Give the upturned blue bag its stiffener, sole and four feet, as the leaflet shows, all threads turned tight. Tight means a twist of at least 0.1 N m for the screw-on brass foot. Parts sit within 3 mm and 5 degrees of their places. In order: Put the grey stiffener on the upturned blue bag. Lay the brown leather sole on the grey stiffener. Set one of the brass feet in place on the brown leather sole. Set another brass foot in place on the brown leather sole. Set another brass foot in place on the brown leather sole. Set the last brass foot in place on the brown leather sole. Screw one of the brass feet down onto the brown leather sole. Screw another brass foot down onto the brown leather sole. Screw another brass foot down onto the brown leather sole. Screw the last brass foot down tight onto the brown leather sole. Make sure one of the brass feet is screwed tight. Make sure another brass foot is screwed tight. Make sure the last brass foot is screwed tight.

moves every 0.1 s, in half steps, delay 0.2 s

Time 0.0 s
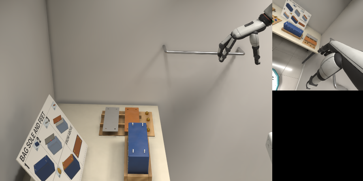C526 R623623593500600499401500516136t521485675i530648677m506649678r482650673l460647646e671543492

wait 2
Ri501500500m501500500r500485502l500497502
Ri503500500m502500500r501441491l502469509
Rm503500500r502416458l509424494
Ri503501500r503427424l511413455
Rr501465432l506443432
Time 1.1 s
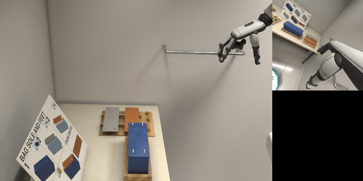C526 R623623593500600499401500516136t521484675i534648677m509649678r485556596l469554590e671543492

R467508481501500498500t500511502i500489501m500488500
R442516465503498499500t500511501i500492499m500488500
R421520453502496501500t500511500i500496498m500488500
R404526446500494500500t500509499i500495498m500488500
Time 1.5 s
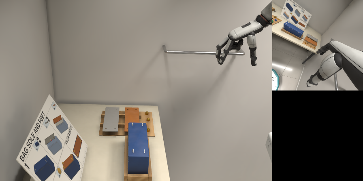C526 R618624591501600500401501516125t522492677i533637680m509641678r486557594l470555585e671543491

R399526443501494503500t500511500i500490500m500488500
R395528441501494503500t500512500i500488500m500488500
R400526442501492503500t500512500i500487500m500488500
R398526441500492504500t500511500i500488500m500488500
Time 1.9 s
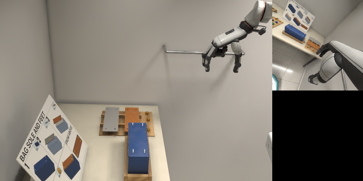C526 R600629581501600500401501512104t522503677i533630678m509628678r486557594l470555585e673543489

R395528441500492504500t500510500i500488500m500488500
R395528441500492504500t500510500i500488500m500490500
R397526442500492504500t500510500i500495500m500495500
R396528440500492504500t500502500i500496500m500497500
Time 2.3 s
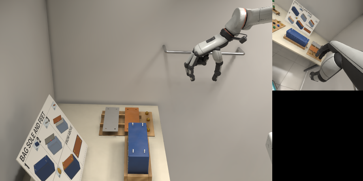C526 R575636567502600500400502506072t522518677i533612678m509611678r486557594l470555585e672543494

R398528441500494504500t500502500
R402526443500496504500t500501500i500498500m500498500r500500499l500500499
R408524448500496504500t500512498i500494499m500494498r500500496l500501497
R425520458t500502500i500499500m500499500r500500499l500500499
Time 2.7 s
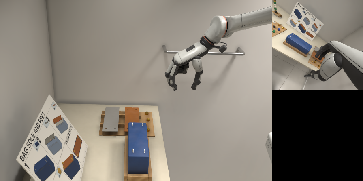C526 R553642555502600500400502501061t522524677i533607678m508607678r486557594l470555585e664544501

R449512469i500501500m500501500r500500501
R471506482
R489500491l501500501
hold
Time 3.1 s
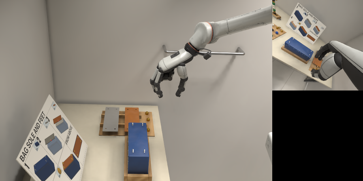C526 R538646547502600500400502499056t521528677i533605678m509605678r486557593l469555584e655545505

R502498501
hold
B505500500
B516501500
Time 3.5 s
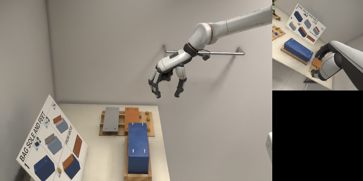C526 R537647547501600500400501499058t521527677i533606678m509606678r486557594l470555585e654545505

R500500500 B531503500
B544504500
B552505500
B557505500
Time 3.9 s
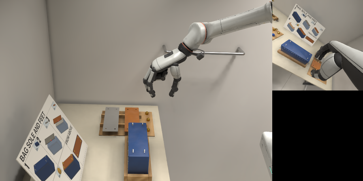C526 R529646548500600500400500499058t521527677i533606678m509606678r486557594l470555585e648545505

B554505500
B546504500
B536503500
B522502500
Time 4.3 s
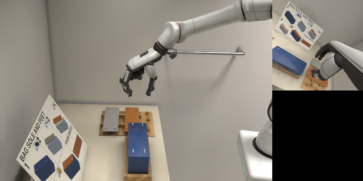C526 R504647549501600500400501499058t521527677i533606678m509606678r486557594l470555585e624545507

hold
hold
hold
hold
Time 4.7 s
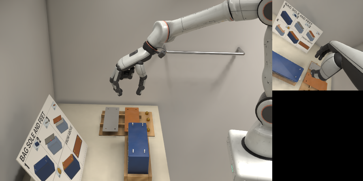C526 R497647550501600500400501499058t521527677i533606678m509606678r486557594l470555585e614545508

hold
hold
hold
R491508520
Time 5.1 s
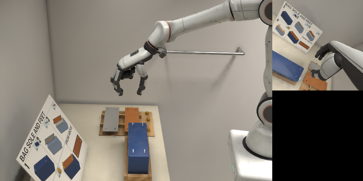C526 R497647550501600500400501499058t521527677i533606678m509606678r486557594l470555585e614545508

R477518545
R462530568
R453536584
R446540596
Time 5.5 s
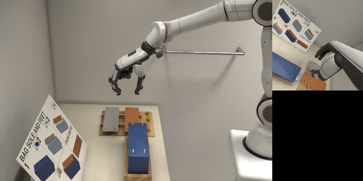C526 R494649556501600500400501499058t521527677i533606678m509606678r486557594l470555585e610546511

R445540598501500503500
R448538592
R453536584
R464526565
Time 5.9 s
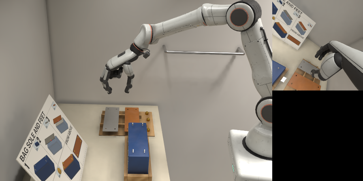C526 R482659577501600499400501499058t521527677i533606678m509606678r486557594l470555585e594555524

R477516545
R490504522
hold
hold
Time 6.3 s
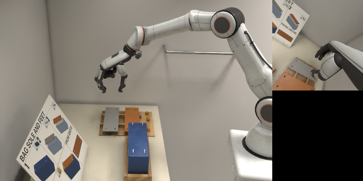C526 R475664590501600499400501499058t521527677i533606678m509606678r486557594l470555585e585565535

hold
hold
R501498498
hold
R502496497
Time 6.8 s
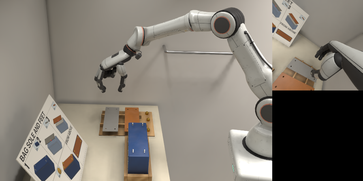C526 R475664590500600500400500499058t521527677i533606678m509606678r486557594l470555585e585565535

hold
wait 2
R501502498
R503512499e500514500
R503528499e500532500
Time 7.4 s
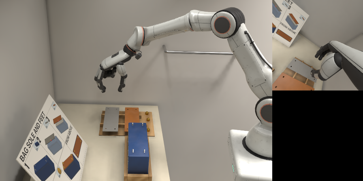C526 R475664590500600500400500499058t521527677i533606678m509606678r486557594l470555585e585565535

R503542499e500542500
R501550498e497544501
R501544498e497542501
R501538498e500540500
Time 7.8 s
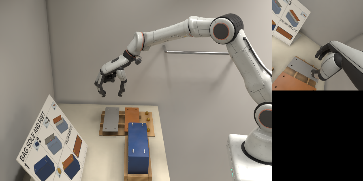C526 R475672590500600500400500499058t521527677i533606678m509606678r486557594l470555585e584571535

R503534499e500540500
R503536499e500540500
R503540499e500542500
R501540498e500542500
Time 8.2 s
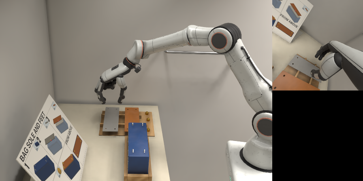C526 R475681590500600500400500499058t521527677i533606678m509606678r486557594l470555585e584579535

R501536498e500542500
R501522498e504536497
R503508499
hold
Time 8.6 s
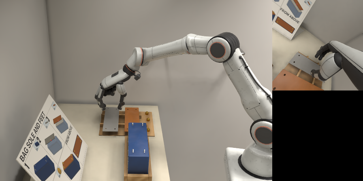C526 R475689590500600500400500499058t521527677i533606678m509606678r486557594l470555585e584588535

hold
hold
hold
R498518499
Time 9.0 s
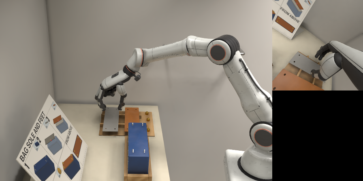C526 R475690590500600500400500499058t521527677i533606678m509606678r486557594l470555585e585591535

R496538500
R494554499
R496550500
R499536497
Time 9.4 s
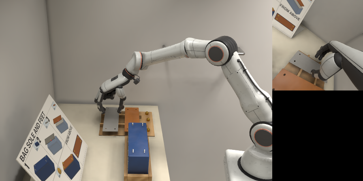C526 R474696590500600500400500499058t521527677i533606678m509606678r486557594l470555585e583592536

R501522498
R501510498
hold
hold
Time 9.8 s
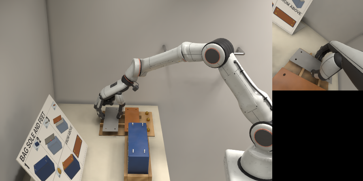C526 R473703590500600500400500499058t521527677i533606678m509606678r486557594l470555585e581595537

R503502499
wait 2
Rt500506500i500495500m500495500
Rt500511500i500489500m500489500
Rt500512500i500489500m500489500
Rt500501500i500498500m500499500
R503502499t500507498m500498498r500500498l500500499
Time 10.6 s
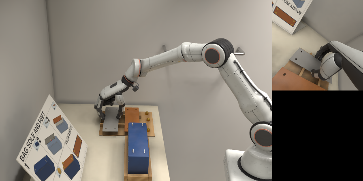C526 R474703590500600500400500499052t522529677i533602678m509603678r486557594l470555585e581595537

Rt501513497i499498499m500495498r500500496l501500496
Rt501517496i499496498m500493497r500500496
Ri499495499r500500496l501501496
Rt501516497r500500496l501501496
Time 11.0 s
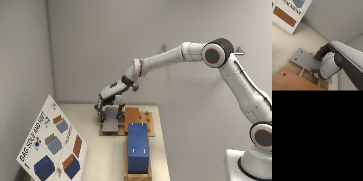C526 R473703590500600500400500499051t521529677i533600678m509603678r486557592l470555583e581595537

Rr500500496
Rr500501496l501501497
Rr500501496l500501497
hold
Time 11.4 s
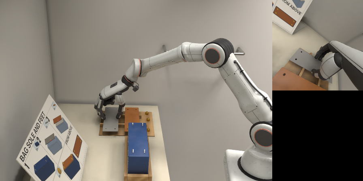C526 R473703590500600500400500499051t521530677i533600678m509604678r486557587l470556578e581595537

Rr500501496l500501497
R503494499
R504480497
R503456495r499502498l500501498
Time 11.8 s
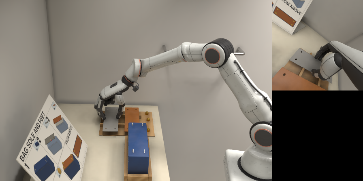C526 R473703590500600500400500499051t521530677i533600678m509604678r486558583l470558575e581595537

R504430489
R507410483
R511402476
R514406462
